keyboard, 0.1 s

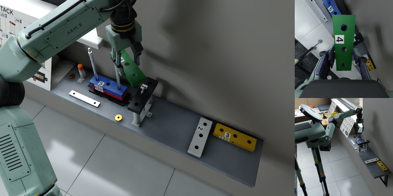R -49 515 482, 4 100 1, 86 -4 51, 50. Base. Camera 806, 2 83 56, 100 -2 0

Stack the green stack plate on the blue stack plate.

> a18 f1 w16 q6 x11
